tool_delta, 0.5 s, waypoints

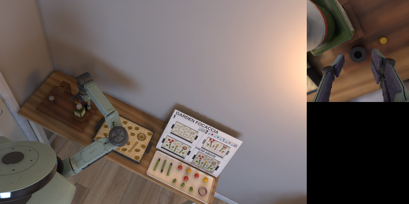R -153 1328 763, 0 100 0, -64 0 77, 56. Base. Camera 1397, 17 84 52, 98 -20 0

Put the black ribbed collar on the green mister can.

R500499533 B500500500
